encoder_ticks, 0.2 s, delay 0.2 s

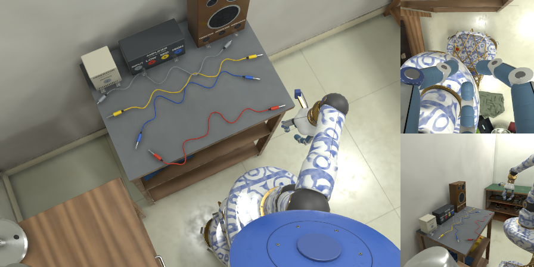R joints 52 -19 11 134 17 67 67, 271 -103 231, 11 18 -98, -43 -88 -21, 27, tips 0 -21 147, 18 11 146, -18 11 146. Torso joints 551. Base. Camera -1 332 1570, 27 -11 -96, -36 -93 0
2642,1834,2168,3576,2240,2815,2811,27,0,-21,147,18,11,146,-18,11,146,551,0,0,2048

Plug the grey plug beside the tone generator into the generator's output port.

2399,1899,2339,3506,1931,2691,3228,26,0,-21,146,19,11,146,-19,11,146,552,0,0,2048
